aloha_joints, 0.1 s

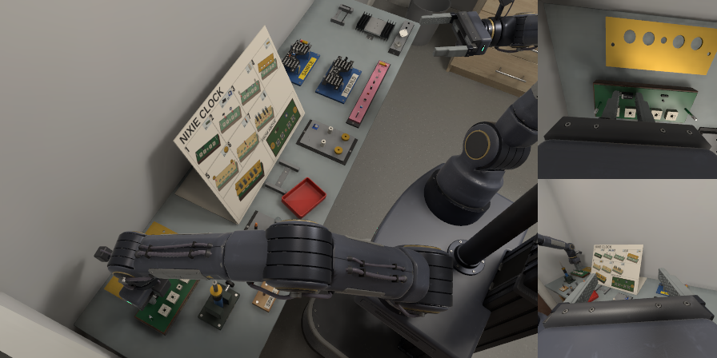R joints 41 -11 -20 125 68 89 52, 326 -315 1111, 76 64 -7, 64 -76 -5, 110. L joints 29 40 -5 68 -15 62 -17, 496 513 843, 0 0 -100, 17 -99 0, 28. Torso joints 454. Camera 183 595 1759, 27 -44 -86, -80 -60 5
[0.508, 0.693, -0.086, 1.188, -0.270, 1.085, -0.294, 0.26, 0.717, -0.200, -0.356, 2.185, 1.183, 1.555, 0.901, 1.00, 0.454]

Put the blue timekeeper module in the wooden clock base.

[0.504, 0.679, -0.086, 1.183, -0.269, 1.105, -0.295, 0.26, 0.717, -0.200, -0.356, 2.185, 1.183, 1.555, 0.901, 1.00, 0.454]
